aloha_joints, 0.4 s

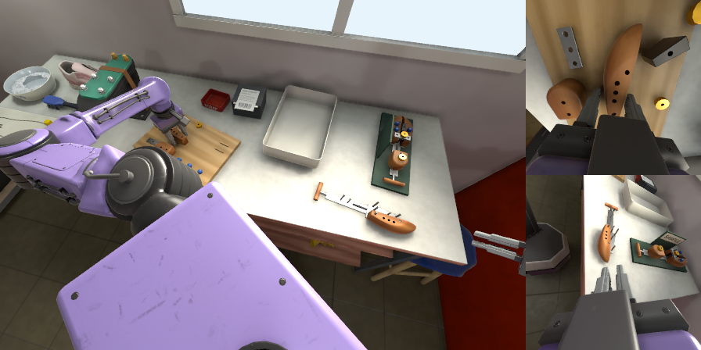R joints 85 41 66 53 135 91 3, 584 -223 135, -14 81 -56, 70 48 53, 14. L joints 106 127 58 97 -77 -86 95, 203 653 44, 0 0 -100, 100 9 0, 46. Torso joints 821. Base. Head 48 61. Camera 93 49 699, 32 36 -88, 75 -66 0
[1.856, 2.216, 1.010, 1.701, -1.351, -1.509, 1.662, 0.49, 1.479, 0.719, 1.155, 0.929, 2.355, 1.592, 0.050, 0.15, 0.821, 0.000, 0.000, 0.000, 0.845, 1.070]

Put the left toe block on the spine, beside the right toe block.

[1.857, 2.214, 1.009, 1.698, -1.350, -1.508, 1.660, 0.00, 1.479, 0.718, 1.155, 0.928, 2.355, 1.592, 0.051, 0.15, 0.821, 0.000, 0.000, 0.000, 0.843, 1.069]
